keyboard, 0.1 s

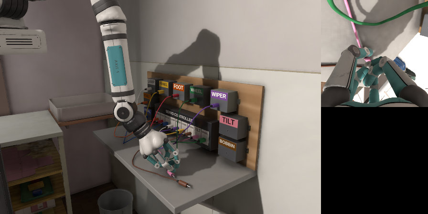R 33 389 716, 60 79 -5, 46 -40 -79, 17, tips 0 -19 147, -20 6 98, 9 13 147, -9 11 148, 9 3 130. Base. Camera 415, 0 24 97, 100 2 0

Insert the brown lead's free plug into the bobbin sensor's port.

> a1 r4 s2 i1 e2 z4 ring 0 1 -2
